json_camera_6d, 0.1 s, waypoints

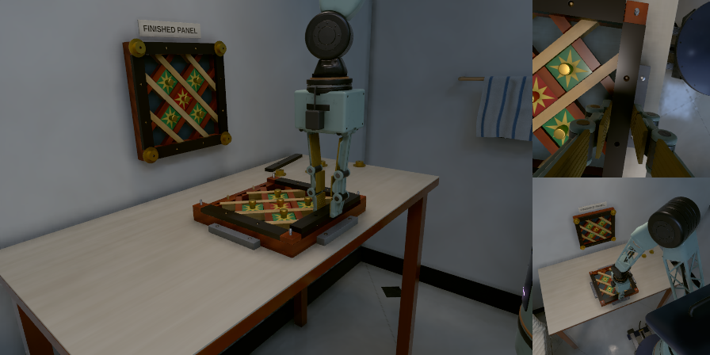R 133 55 812, 3 96 29, 75 17 -64, 29. Base. Camera 359, -3 -96 -29
{"arm": {"position": [0.133, 0.055, 0.812], "rotation": [0.656, -0.240, 0.716, 0.754, 0.165, -0.635], "gripper": 0.029}, "base": [0.000, 0.000, 0.000]}

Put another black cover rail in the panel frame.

{"arm": {"position": [0.133, 0.061, 0.814], "rotation": [0.668, -0.234, 0.706, 0.744, 0.174, -0.646], "gripper": 0.000}, "base": [0.000, 0.000, 0.000]}
